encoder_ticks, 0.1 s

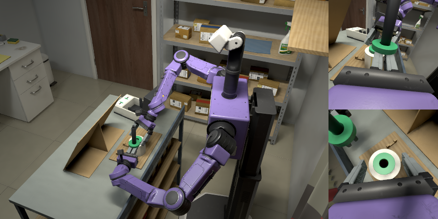R joints 99 35 62 115 42 36 43, 502 10 107, 43 53 -73, 78 -62 0, 94. L joints 41 50 119 86 136 77 -126, 490 105 138, -9 -100 0, -100 9 0, 11. Torso joints 756. Base. Camera 138 1151 1222, 15 -78 -61, -98 -18 0
3175,2451,2749,3351,2520,2461,2535,94,2518,2622,3404,3021,3593,2922,619,11,756,0,0,2048

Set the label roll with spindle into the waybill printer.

3120,2495,2772,3377,2398,2447,2593,94,2518,2622,3404,3022,3593,2921,619,0,756,0,0,2048
